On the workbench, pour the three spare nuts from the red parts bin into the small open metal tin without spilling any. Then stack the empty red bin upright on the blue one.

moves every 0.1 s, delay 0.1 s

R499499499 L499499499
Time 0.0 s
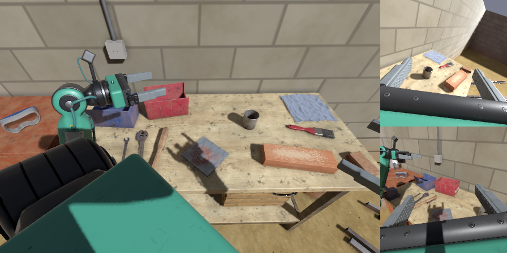C546 R579572305437508577575481564110e621632197 L477577364589506546546488412110e423654294

L502500501
L506502506500500500494
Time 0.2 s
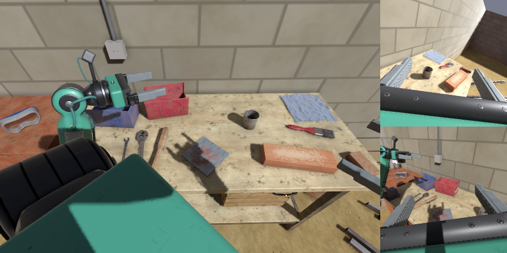C546 R579572305437508577575481564110e621632197 L477577364589506546546488412110e423654294

L513507514
L521511524500501501494
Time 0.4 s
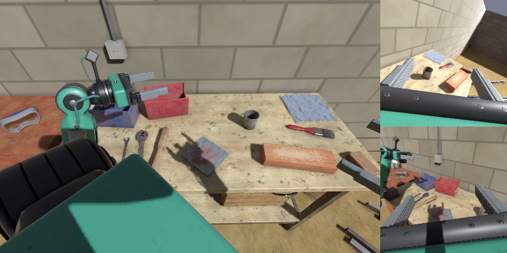C546 R579572305437508577575481564110e621632197 L479578366589506546546488412104e423654295

L526515531
L528518535500501502494
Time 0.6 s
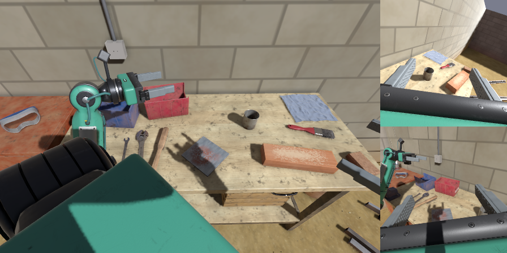C546 R579572305437508577575481564110e621632197 L484580373589507545545488412098e425655297

R500499498 L527521537499502504500
L525522538498503505494
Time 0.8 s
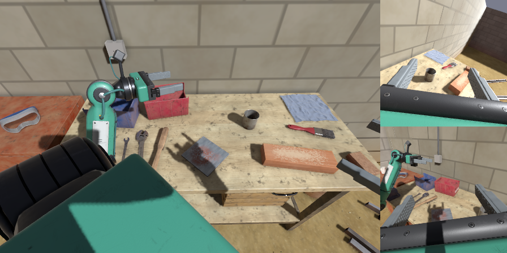C546 R579572305437508577575481564110e621632197 L490585380589509544545488411092e427655300

L522523539498504507500e504491531
L519525539498506509494e502488534
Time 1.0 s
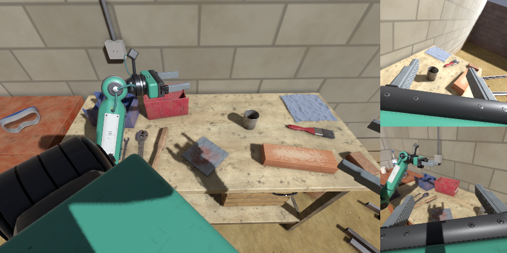C546 R579572305437508577575481564110e621632196 L495590389590513541543488410086e428653306

L515527539498507511500
L511528537497507512494
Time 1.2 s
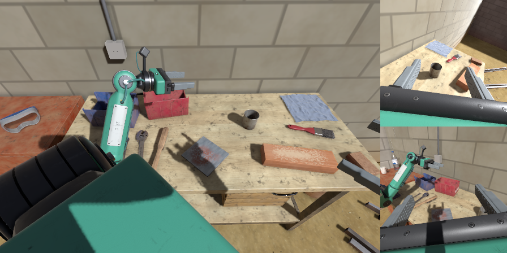C546 R579572304437508577575481564110e621632196 L500597400591522535538491408080e428649317

L505528535497507514500
L499528533497508515494
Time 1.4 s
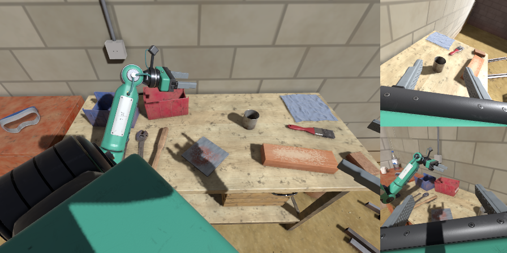C546 R579572304437508577575481564110e621632196 L502601406591529531535491407074e427647320

L493528532498508515500
L489529530498507515494
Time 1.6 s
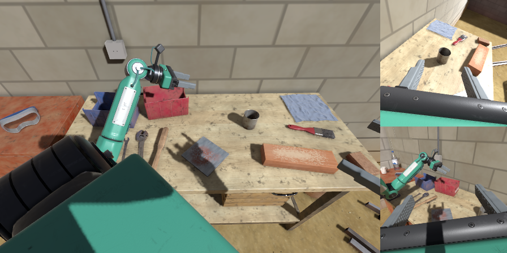C546 R579572304437508577575481564110e621632196 L501608413588540525530493405068e425642327

L484529527498506516500e492476526
L478529525498505516500e492477523
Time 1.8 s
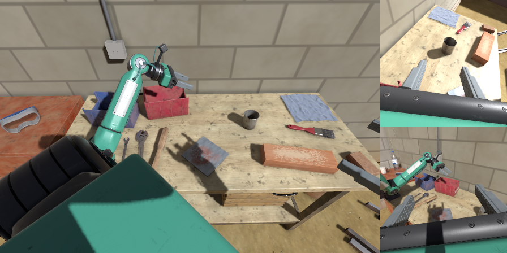C546 R579572304437508577575481564110e621632196 L499614420585550520526494404062e422636333

L473528523499505516500e490477520
L470528520499504517500e488476517
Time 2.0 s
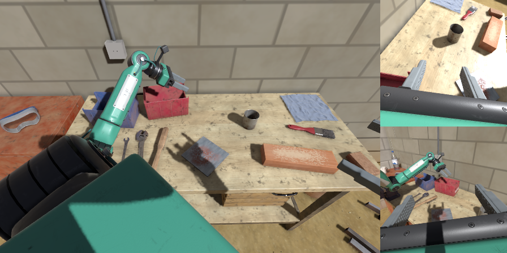C546 R579572304437508577575481564110e621632196 L494621425579559516523496403062e420631338

L467527517499503517500e487477514
L464526515500502517497e488480511
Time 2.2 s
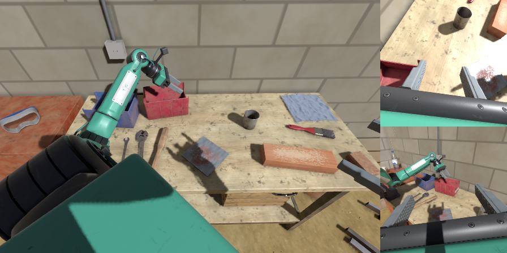C546 R579572304437508577575481564110e621632196 L485629431569571512520498402062e416624343

R500500498 L462526512500501517500
L461526510500499517500
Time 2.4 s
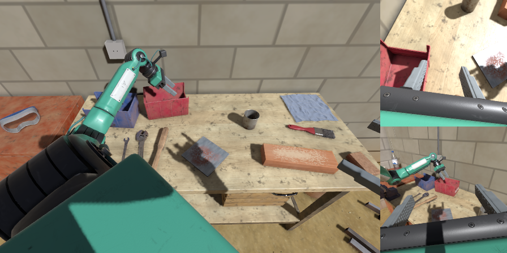C546 R579572304437508577575481564110e621632196 L479633433563577512519500402059e415622344

L463525508500499514500
L468524506500499509500
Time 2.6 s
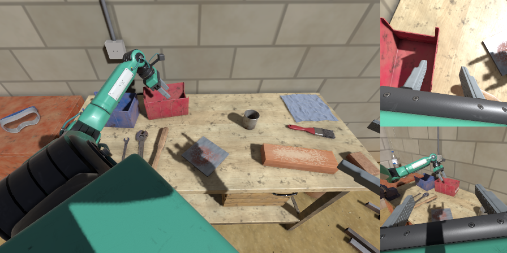C546 R579572304437508577575481564110e621632196 L471639436553584512520501402059e411619345

L479520504500499505500
L490514501500499503500e503503500
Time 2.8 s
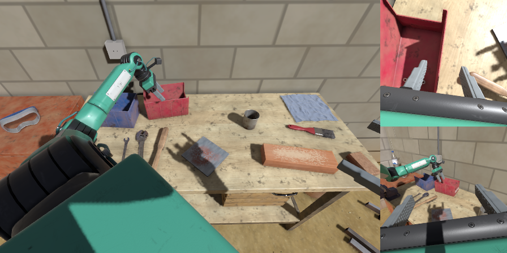C546 R579572304437508577575481564110e621632196 L465644437548587512520502402059e409617344

L498507500
L500502499
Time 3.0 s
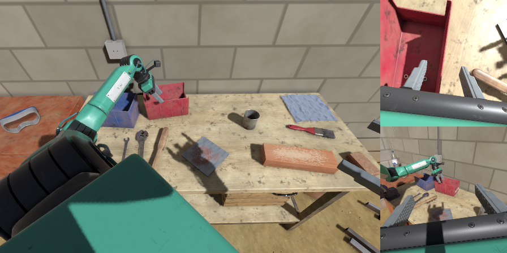C546 R579572304437508577575481564110e621632196 L464647437547588512520502402059e409617344

hold
hold
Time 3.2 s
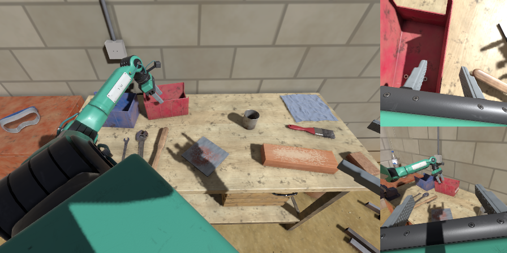C546 R579572304437508577575481564110e621632196 L463647438547588512520503402059e409618344

hold
hold
hold
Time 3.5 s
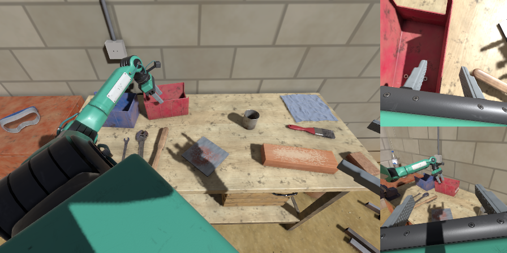C546 R579572304437508577575481564110e621632196 L464647438547588512520503402059e410618344

L501497497
hold
hold
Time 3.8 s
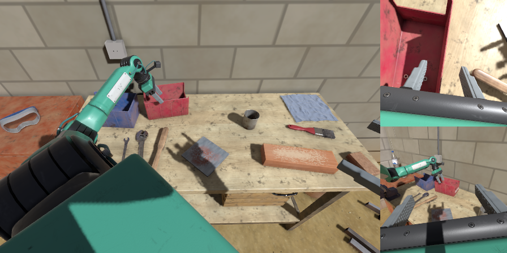C546 R579572304437508577575481564110e621632196 L464647437547588512520503402059e409618344

hold
L503503499500500500492
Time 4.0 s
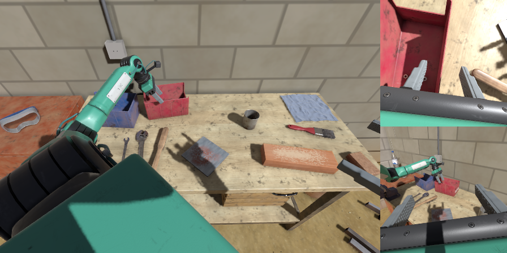C546 R579572304437508577575481564110e621632196 L464647437547588512520503402059e409618344

L507509501500500500484
L513518504
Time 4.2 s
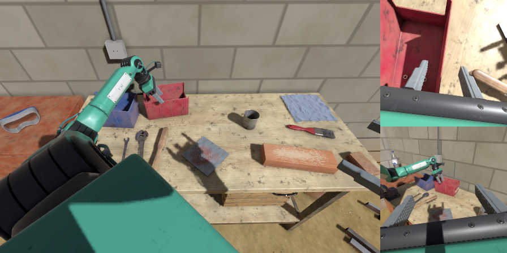C546 R579572304437508577575481564110e621632196 L465649438547588512521502402043e411618344

L518525506500500500491
L517526506
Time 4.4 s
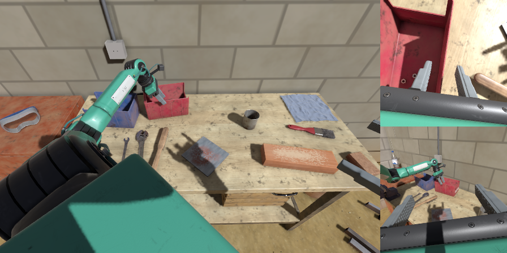C546 R579572304437508577575481564110e621632196 L468653439547588512520502402035e412619345

L514522503501500500492
L509514501
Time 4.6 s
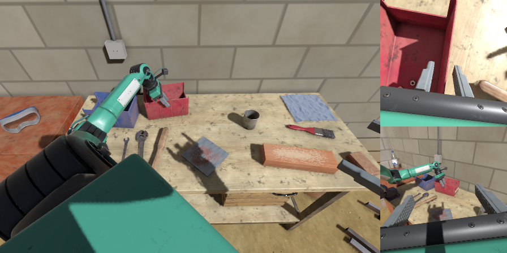C546 R579572304437508577575481564110e621632196 L471659440547588512520502402027e415621346

L505508499
hold
